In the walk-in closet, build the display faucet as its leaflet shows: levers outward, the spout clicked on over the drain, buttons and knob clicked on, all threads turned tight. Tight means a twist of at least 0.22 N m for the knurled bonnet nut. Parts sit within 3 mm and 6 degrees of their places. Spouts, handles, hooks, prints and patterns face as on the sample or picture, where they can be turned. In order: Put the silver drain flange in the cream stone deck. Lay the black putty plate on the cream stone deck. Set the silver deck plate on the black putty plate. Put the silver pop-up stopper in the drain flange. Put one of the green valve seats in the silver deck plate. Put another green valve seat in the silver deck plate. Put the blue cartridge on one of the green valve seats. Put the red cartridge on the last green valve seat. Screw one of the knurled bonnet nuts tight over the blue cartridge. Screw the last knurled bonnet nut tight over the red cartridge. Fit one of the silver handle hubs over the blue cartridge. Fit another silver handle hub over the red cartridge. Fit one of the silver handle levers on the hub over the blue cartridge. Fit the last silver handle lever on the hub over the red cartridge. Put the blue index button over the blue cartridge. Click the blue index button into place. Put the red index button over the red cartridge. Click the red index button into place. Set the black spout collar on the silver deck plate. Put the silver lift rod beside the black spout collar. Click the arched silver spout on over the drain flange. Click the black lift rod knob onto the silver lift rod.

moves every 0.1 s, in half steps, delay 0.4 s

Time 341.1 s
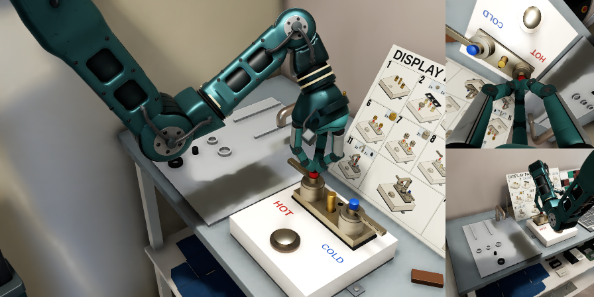C537 R539640423501600501437500578000t500492653i507504653m493504653e472611410

hold
Rt500500499i498499499m502499499
Rt500482505i515509505m484509505
Rt500456508i538522507m461522507
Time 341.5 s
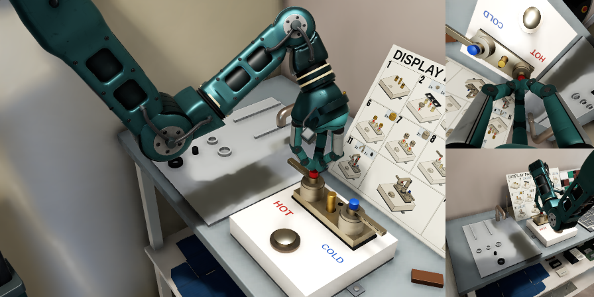C537 R538640423502600501437500578000t500492653i507504653m493504653e472611410

Rt500432501i554531503m446531503
Rt500448497i550529496m450529496
Rt500468493
Rt500485495i518510493m482510493
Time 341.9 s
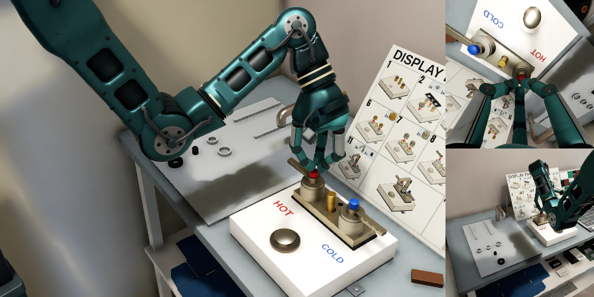C537 R539640423501600501437500578016t500482656i513508656m486508656e472611410

Rt500491497
Rt500496498i504502498m497502498
hold
R493498507501498497500t500512500i496497500m505497500
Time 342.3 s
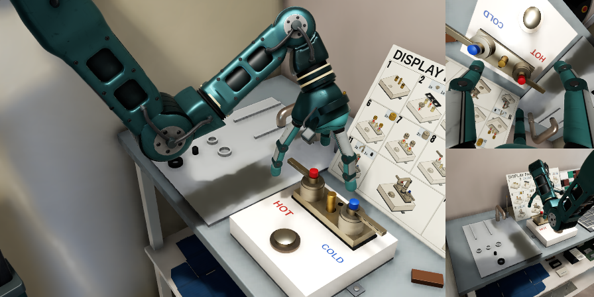C537 R539640423501600501437500578141t500420655i567539655m432539656e472611410

R478490521503496493500t500514500i490494500m509495500
R456488543504494488500t500512500i490494500m509495500
R437490560506492484500t500507499i491495499m509495499
R423494572508490483500t500505500i491495500m509495500
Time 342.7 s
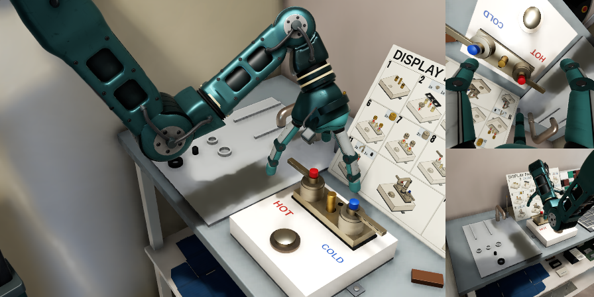C537 R539640423502600501437500578148t500415652i573542653m427542653e472611410

R414498573511488483500t500505500i490494500m509495500
R413504571513488487500t500505500i490494500m510494500
R412506567512486490500t500507500i490494500m510494500
R410508563512486492500t500507500i490494500m510494500
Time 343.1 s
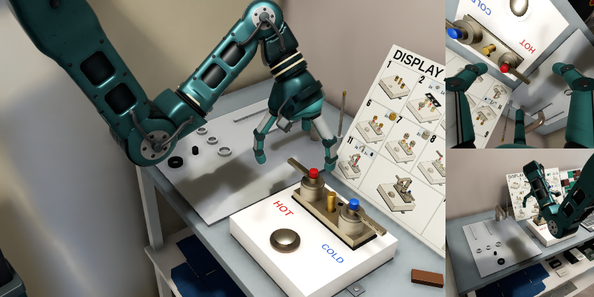C537 R529637432511599505434503575122t500431652i560535653m440535653e465613411

R406512561511486495500t500508500i490494500m510494500
R407518558511484498500t500508500i490494497m510494498
R406524554508484502500t500508500i490494492m510494493
R407532551506484506500t500508500i490494488m510494489
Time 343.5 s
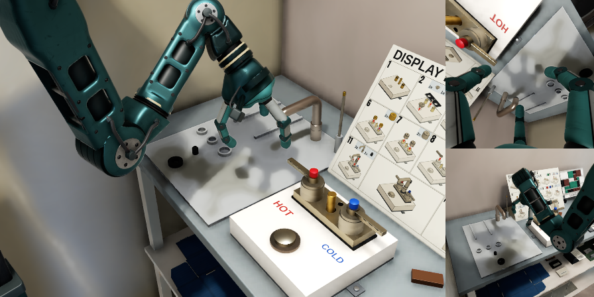C537 R511637447520597514427505569100t500438652i548528653m451528653e452617408

R407540548504484507500t500510499i489494487m511494486
R411552543503484508500t500512493i496498493m509495490
R418564535503484508500t500512490i497498496m503498495
R432570528498486508500t500511486i498499498m502499498
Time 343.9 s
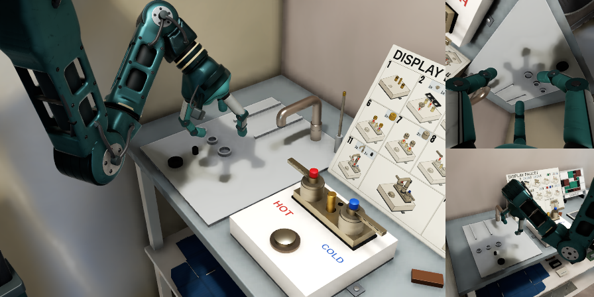C537 R492640459520596522421502561073t500448652i535520647m464521648e444618404

R451570520489490509500t500510492i500500499m502499499
R469568515479492511500t500505500i495497497m507496497
R483566511471492514500t500496504i499499500m501500500
R489562509471494514500t500500498
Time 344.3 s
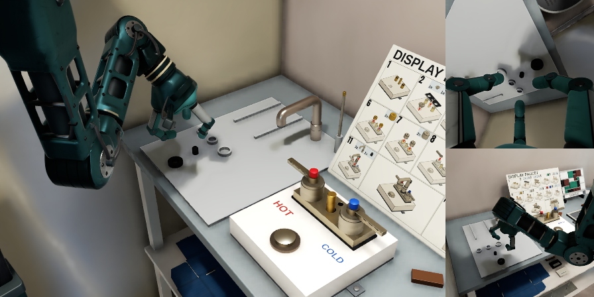C537 R474651467513596525415498552050t500463644i528516637m473515637e441619401

R497554507473496510500t500502495
R499538503483496506500t500504496i495497498m504498498
R500520500492498503500t500507497i489494494m510494495
Rt500502499i501500500m499500500
